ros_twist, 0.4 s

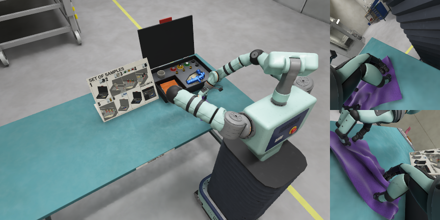R 504 9 13, 0 3 -100, 4 100 3, 47, tips 13 10 104, 18 67 105, 3 71 106. L 363 54 12, 0 -1 -100, 16 99 -1, 10, tips 14 -33 101, 18 -53 103, 3 -58 103. Base. Camera -321 802 1180, 57 -34 -75, -52 -85 0

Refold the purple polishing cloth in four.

right_twist: {linear: {x: 0.000, y: 0.000, z: 0.000}, angular: {x: 0.00, y: 0.00, z: 0.00}}
right_gripper: {position: 0.046}
right_thumb: {thumb_x: 0.000, thumb_y: 0.000, thumb_z: 0.000}
right_index: {index_x: 0.000, index_y: 0.000, index_z: 0.000}
right_middle: {middle_x: 0.000, middle_y: 0.000, middle_z: 0.000}
left_twist: {linear: {x: -0.001, y: 0.007, z: -0.004}, angular: {x: 0.00, y: 0.00, z: 0.00}}
left_gripper: {position: 0.031}
left_thumb: {thumb_x: -0.003, thumb_y: 0.039, thumb_z: 0.011}
left_index: {index_x: 0.000, index_y: -0.033, index_z: 0.008}
left_middle: {middle_x: 0.000, middle_y: -0.015, middle_z: 0.006}
cmd_vel: {linear: {x: 0.000, y: 0.000}, angular: {z: 0.000}}
